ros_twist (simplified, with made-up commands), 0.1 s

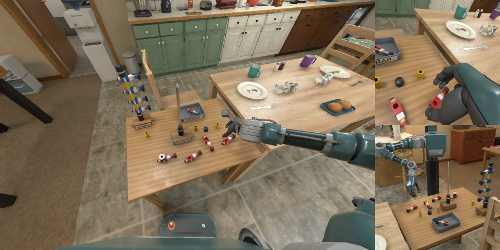R 507 -202 133, 16 30 -94, 86 -52 -2, 49, tips 15 15 125, 24 78 126, 6 79 126, -10 40 66, -21 39 59. Base. Head 0 51. Camera 128 -5 655, 63 1 -78, 1 -100 0

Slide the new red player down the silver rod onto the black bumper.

twist: {linear: {x: -0.031, y: 0.154, z: -0.127}, angular: {x: 0.03, y: -0.11, z: -1.31}}
gripper: {position: 0.049}
thumb: {thumb_x: 0.000, thumb_y: 0.000, thumb_z: 0.000}
index: {index_x: 0.000, index_y: 0.000, index_z: 0.000}
middle: {middle_x: 0.000, middle_y: 0.000, middle_z: 0.000}
ring: {ring_x: 0.000, ring_y: 0.000, ring_z: 0.000}
little: {little_x: 0.000, little_y: 0.000, little_z: 0.000}
cmd_vel: {linear: {x: 0.000, y: 0.000}, angular: {z: 0.00}}
head: {pan: 0.00, tilt: 0.00}
